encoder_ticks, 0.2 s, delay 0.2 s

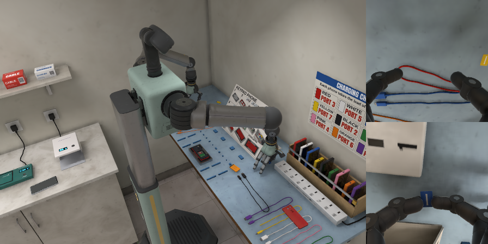R joints 84 31 -121 81 -54 0 -50, 553 -227 874, 0 1 -100, -98 -19 -1, 9, tips 0 -14 129, 23 91 138, 0 13 130, -23 90 138. L joints 90 70 -121 89 -59 0 -71, 458 506 924, 0 1 -100, 100 -1 0, 63, tips 0 41 139, 23 -103 129, 0 -40 141, -23 -102 129. Torso joints 882. Base. Camera -286 -1141 2066, 29 75 -59, 90 -43 -10
3000,2401,671,2966,1428,2046,1484,9,0,-14,129,23,91,138,0,13,130,-23,90,138,3075,2842,669,3065,1376,2046,1241,63,0,41,139,23,-103,129,0,-40,141,-23,-102,129,882,0,0,2048

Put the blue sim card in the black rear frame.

3012,2491,671,3218,1404,1920,1627,0,0,-13,128,23,90,138,0,10,129,-23,90,138,3074,2841,669,3063,1377,2047,1240,64,0,41,139,23,-103,129,0,-40,142,-23,-102,129,882,0,0,2048
